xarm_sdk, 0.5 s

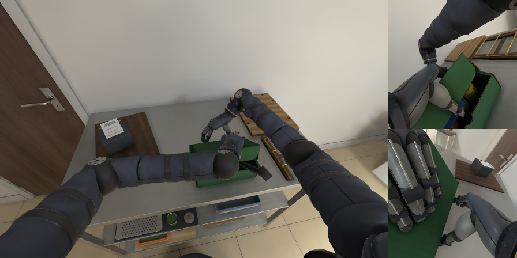R 569 -194 52, -27 1 -96, 2 100 0, 96, tips 18 -12 123, 23 104 125, 4 106 126, -12 107 121, -28 105 102. L 457 -223 110, 27 -17 -95, -80 51 -32, 96, tips 12 10 124, 21 -107 124, 4 -106 126, -12 -106 122, -28 -105 102. Base. Head -9 46. Camera 130 -13 609, 69 -11 -72, -16 -99 0
right.set_servo_cartesian([568.8, -194.4, 52.1, 179.9, -15.9, 179.1])
right.set_gripper_position(850)
right.move_thumb(17.9, -12.2, 122.5)
right.move_index(22.9, 104.1, 124.7)
right.move_middle(3.9, 106.3, 125.6)
right.move_ring(-12.4, 106.6, 121.3)
right.move_little(-27.7, 104.8, 101.9)
left.set_servo_cartesian([456.7, -223.2, 110.0, -161.4, -0.1, -122.6])
left.set_gripper_position(850)
left.move_thumb(11.8, 9.6, 123.5)
left.move_index(21.1, -106.7, 123.8)
left.move_middle(3.9, -105.9, 125.6)
left.move_ring(-12.3, -106.5, 121.8)
left.move_little(-28.1, -104.7, 102.0)
base.move(0.0, 0.0, 0.0)
head.move(-9.4, 45.8)

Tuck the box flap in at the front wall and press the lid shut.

right.set_servo_cartesian([574.2, -195.1, 51.9, 180.0, -16.0, 179.1])
right.move_thumb(21.6, -8.9, 123.5)
right.move_index(21.2, 103.7, 125.0)
right.move_middle(4.0, 105.8, 125.6)
right.move_ring(-12.3, 106.8, 121.3)
right.move_little(-27.8, 104.1, 102.7)
left.set_servo_cartesian([441.9, -226.8, 88.0, -181.6, -0.3, -122.8])
left.move_thumb(12.7, 7.3, 123.7)
left.move_index(21.8, -104.5, 125.1)
left.move_middle(3.9, -106.0, 125.6)
left.move_ring(-12.3, -106.0, 121.9)
left.move_little(-28.1, -104.9, 102.3)
head.move(-9.3, 45.8)
